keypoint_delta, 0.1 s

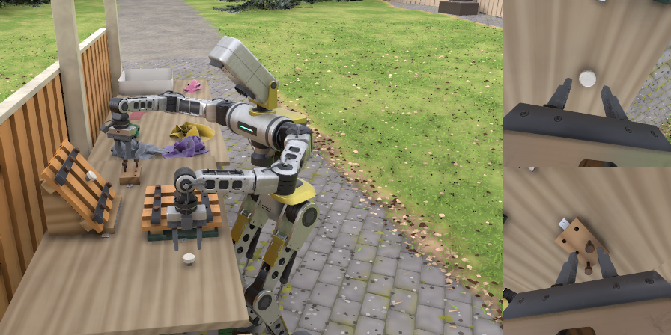R -522 704 1899, 0 100 0, -93 0 37, 36. L -182 750 1257, 0 100 0, 99 0 15, 55. Base. Camera 818, 0 37 93, 100 -1 0

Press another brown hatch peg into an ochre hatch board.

R497504504498501501498500501 L500500500500500500500500500 B500500500
